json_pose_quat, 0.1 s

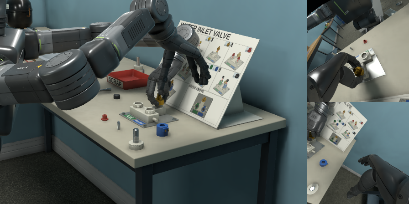R 532 -205 201, 0 0 -100, 92 38 0, 96, tips 15 -12 123, 21 106 124, 4 106 125, -13 107 122, -28 104 102. L 532 109 53, 0 0 -100, 84 55 0, 24, tips 15 -28 124, 24 -67 125, 5 -67 125, -11 -43 56, -22 -42 51. Camera 261 -1452 564, 15 94 -31, 99 -16 1
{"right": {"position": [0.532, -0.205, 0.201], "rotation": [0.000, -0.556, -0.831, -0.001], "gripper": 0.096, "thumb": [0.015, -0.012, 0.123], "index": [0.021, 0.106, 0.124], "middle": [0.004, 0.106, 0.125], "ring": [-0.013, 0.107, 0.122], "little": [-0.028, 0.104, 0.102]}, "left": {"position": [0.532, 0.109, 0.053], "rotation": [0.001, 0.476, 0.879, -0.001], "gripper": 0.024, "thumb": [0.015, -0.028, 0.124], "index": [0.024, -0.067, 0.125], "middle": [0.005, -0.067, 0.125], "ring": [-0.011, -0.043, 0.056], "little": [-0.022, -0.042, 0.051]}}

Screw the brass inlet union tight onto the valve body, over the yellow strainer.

{"right": {"position": [0.533, -0.205, 0.201]}, "left": {"position": [0.533, 0.108, 0.053], "rotation": [0.000, 0.522, 0.853, -0.001], "gripper": 0.009, "thumb": [0.012, -0.055, 0.114], "index": [0.022, -0.052, 0.121], "middle": [0.005, -0.052, 0.119], "little": [-0.021, -0.041, 0.051]}}
